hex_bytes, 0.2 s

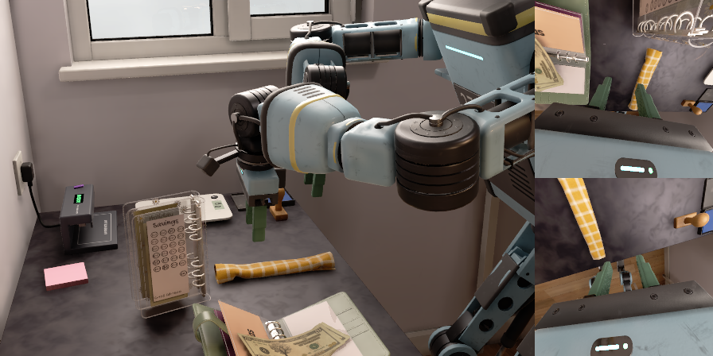R 82 409 1153, -9 98 15, -22 -17 96, 43. L -29 410 955, -5 98 18, -21 -19 96, 43. Base. Camera 561, -1 32 95, 100 2 0

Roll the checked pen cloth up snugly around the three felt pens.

7DC94A77997979A8389C87ED6E87209937FA8049BE800800800
